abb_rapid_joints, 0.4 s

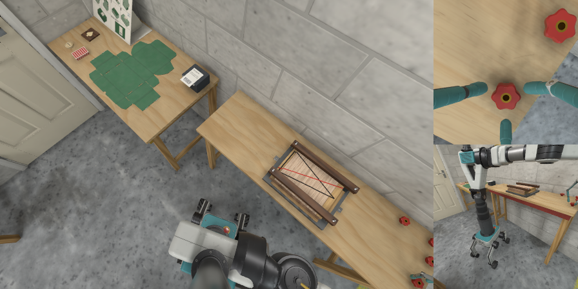R joints 92 117 -93 69 -87 85 -115, 166 -805 855, 0 0 -100, -39 -92 0, 52, tips 0 -33 200, 28 16 200, -28 16 200. Torso joints 285. Base. Head 20 69. Camera 105 6 1784, 34 13 -93, 34 -94 -1
MoveAbsJ [92.3,116.9,-92.6,69.5,-87.4,85.4,-114.7], vmax, fine, tool0;
g_MoveTo 52.0;
Set_thumb [0.0,-32.6,199.8];
Set_index [27.7,16.1,199.7];
Set_middle [-28.1,16.5,199.7];
Set_torso [284.6];
Set_base [0.0,0.0,0.0];
Set_head [19.6,68.6];

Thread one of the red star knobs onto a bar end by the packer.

MoveAbsJ [92.6,116.6,-94.6,69.4,-86.8,83.7,-114.7], vmax, fine, tool0;
g_MoveTo 51.7;
Set_thumb [0.0,-32.6,199.7];
Set_index [27.7,16.3,199.6];
Set_middle [-27.7,16.5,199.5];
Set_base [-0.1,-0.1,0.0];
